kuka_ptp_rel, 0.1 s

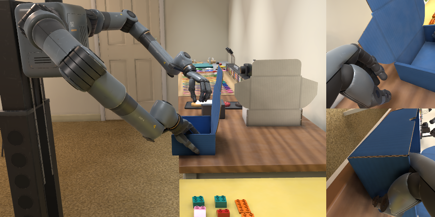R joints 48 56 -93 96 -20 -12 36, 542 -85 801, 61 -5 -79, 5 100 -3, 5, tips 15 35 123, 24 56 122, 6 56 123, -13 56 120. L joints 66 81 -105 95 5 21 90, 564 243 915, -2 -32 -95, -78 59 -19, 19, tips 17 -29 124, 25 -64 125, 6 -64 125, -14 -65 121. Torso joints 707. Base. Camera 511 -1221 1247, -7 97 -25, 100 6 -4

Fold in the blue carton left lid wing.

R: GRIP(0.0)
L: PTP_REL {A1 -3.11, A2 -1.10, A3 3.10, A4 -1.18, A5 4.99, A6 -0.54, A7 0.88}
L: GRIP(16.5)
L: SET_index({index_x -0.1, index_y 1.0, index_z 0.0})
L: SET_middle({middle_x 0.0, middle_y 1.2, middle_z -0.2})
